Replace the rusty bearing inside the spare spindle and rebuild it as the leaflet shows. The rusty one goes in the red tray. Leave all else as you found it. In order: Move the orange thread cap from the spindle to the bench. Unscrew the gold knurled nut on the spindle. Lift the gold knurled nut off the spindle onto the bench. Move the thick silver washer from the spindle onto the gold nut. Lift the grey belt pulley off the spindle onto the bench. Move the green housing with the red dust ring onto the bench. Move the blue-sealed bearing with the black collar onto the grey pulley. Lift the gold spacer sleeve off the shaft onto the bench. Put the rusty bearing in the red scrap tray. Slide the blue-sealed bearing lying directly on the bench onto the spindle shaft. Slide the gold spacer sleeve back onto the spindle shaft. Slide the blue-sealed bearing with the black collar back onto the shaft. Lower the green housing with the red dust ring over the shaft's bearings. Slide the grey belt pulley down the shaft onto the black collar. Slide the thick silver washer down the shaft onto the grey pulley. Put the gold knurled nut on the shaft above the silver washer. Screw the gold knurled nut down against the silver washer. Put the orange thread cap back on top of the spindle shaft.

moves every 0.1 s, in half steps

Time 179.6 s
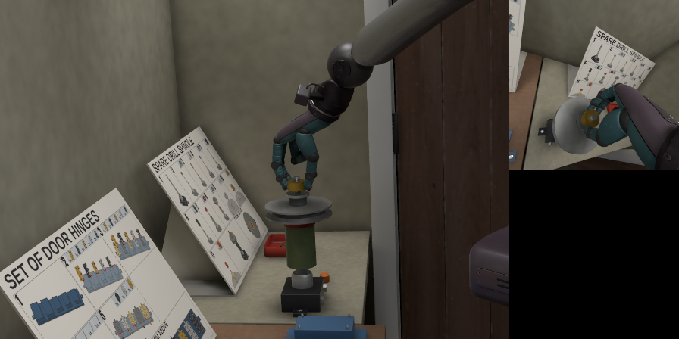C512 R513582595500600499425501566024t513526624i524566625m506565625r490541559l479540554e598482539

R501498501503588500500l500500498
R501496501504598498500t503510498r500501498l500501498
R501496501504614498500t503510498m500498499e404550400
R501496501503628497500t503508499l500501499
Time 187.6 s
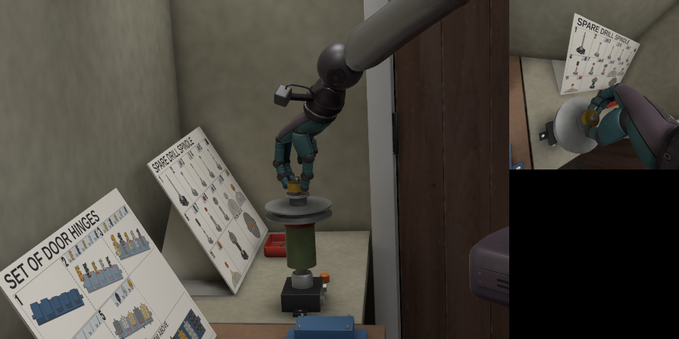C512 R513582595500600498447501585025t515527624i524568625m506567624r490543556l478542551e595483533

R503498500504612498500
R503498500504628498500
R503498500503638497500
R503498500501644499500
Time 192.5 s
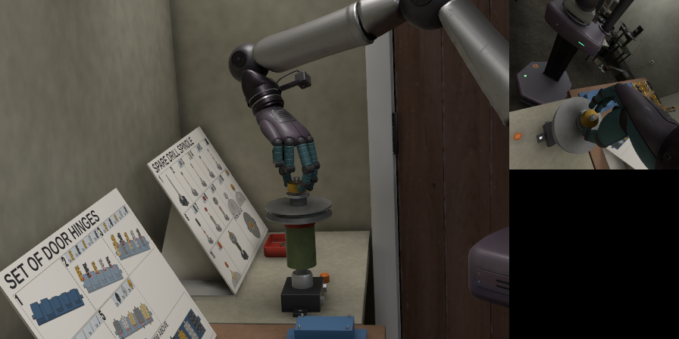C512 R513582595499600499555500416037t515521624i524573625m506573626r490540566l479539560e572506581

hold
hold
R503500500501500499500t500505500i500495500m500495500
hold
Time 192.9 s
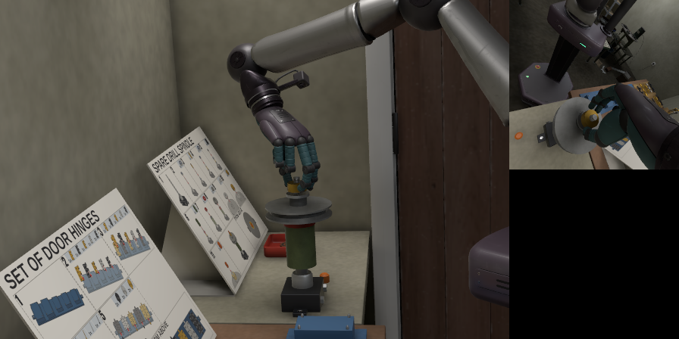C512 R513582595500600500555500417032t515523624i524570625m506571626r490540566l479539560e572506581

R503500500500504500500t500505500i500495500m500494500
R504498498500506500500t500502499i500500499m500499499
R504498498500512500500t501508498i499498499m500498498r500500498l500500498
R504498498500524500500t501514497i499495499m500495498r500500497
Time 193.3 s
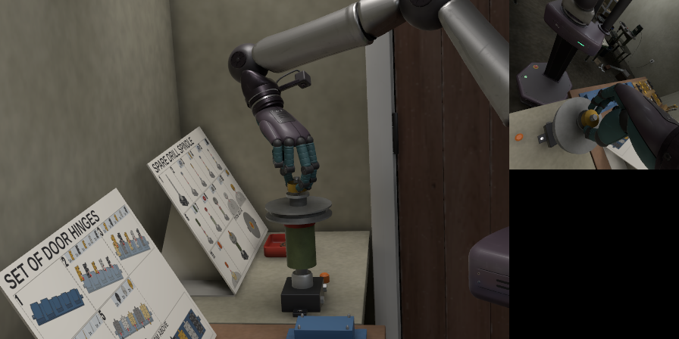C512 R513582595500600500552500414028t515525624i524568625m506568624r490540565l479539558e572506581

R504498498500560500500t501515496r500500497l501500497
R504498498500598500500t502516496i499494499m500494498r500500497
R504500498500626500500t502518495i499494498r500500497l501500498e565448482
R504498498500640500500t503519494i499493498m500493497r500500497l500500498
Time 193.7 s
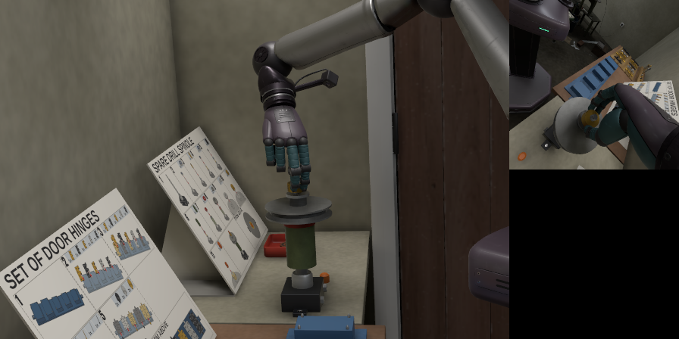C512 R513582595501600500501500400025t514526624i524566625m506567624r490540561l479539556e578501581

R504498498500644503500t503521494i499491498m500491497r500500497l500500498
R503498497500646503500r500500497l500500498
R503498497500646503500r500501497l500501498
R503500500500646500500
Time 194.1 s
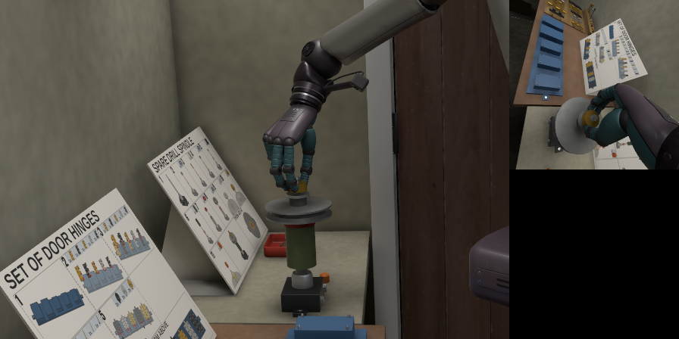C512 R513582595500600500428500431025t514526624i524566625m507567624r490541558l479540553e591490571

R503500500500646500500
R503500500501642501500t504521494r499501499l500501499
R504500498501624501500
R504500498501602501500
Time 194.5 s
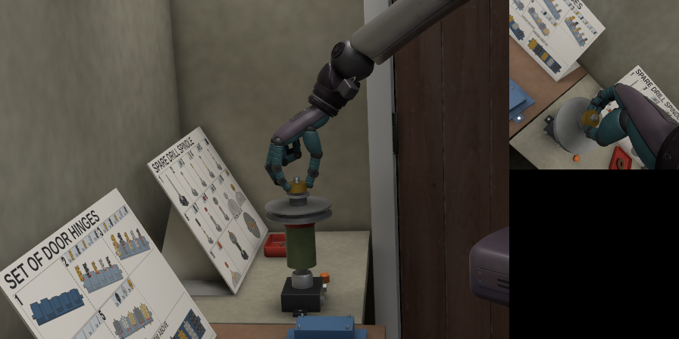C512 R513582595501600500400501501025t514526624i524566625m507567624r490542557l478541552e600483555

R504500498501586501500t505521494m499491497r500501499l500501499
R504500498501578501500
R504500498501574501500
R504500498501570501500
